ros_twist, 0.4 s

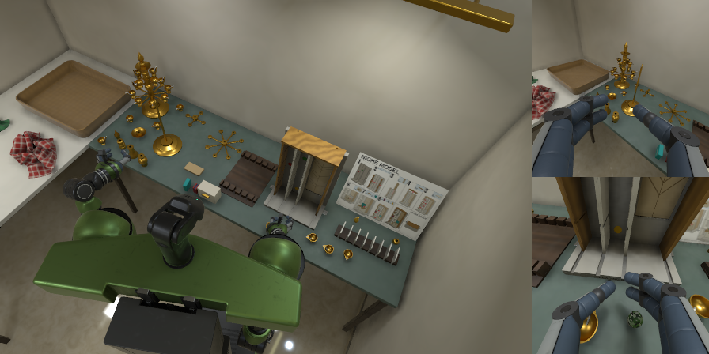R 506 -258 885, 79 -25 -56, -21 -97 14, 12, tips 0 -15 146, 12 14 146, -12 14 147. L 502 436 1221, 90 25 -35, 26 -97 0, 34, tips 0 26 145, 12 -25 147, -12 -25 146. Base. Camera -217 -183 2276, 56 2 -83, 14 -99 6

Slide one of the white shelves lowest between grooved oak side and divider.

right_twist: {linear: {x: 0.010, y: -0.226, z: 0.002}, angular: {x: 0.03, y: -0.24, z: -0.10}}
right_gripper: {position: 0.013}
right_thumb: {thumb_x: 0.000, thumb_y: 0.000, thumb_z: 0.000}
right_index: {index_x: 0.000, index_y: 0.000, index_z: 0.000}
right_middle: {middle_x: 0.000, middle_y: 0.000, middle_z: 0.000}
left_twist: {linear: {x: -0.001, y: 0.000, z: 0.000}, angular: {x: 0.00, y: 0.00, z: 0.00}}
left_gripper: {position: 0.034}
left_thumb: {thumb_x: 0.000, thumb_y: 0.000, thumb_z: 0.000}
left_index: {index_x: 0.000, index_y: 0.000, index_z: 0.000}
left_middle: {middle_x: 0.000, middle_y: 0.000, middle_z: 0.000}
cmd_vel: {linear: {x: 0.000, y: 0.000}, angular: {z: 0.000}}
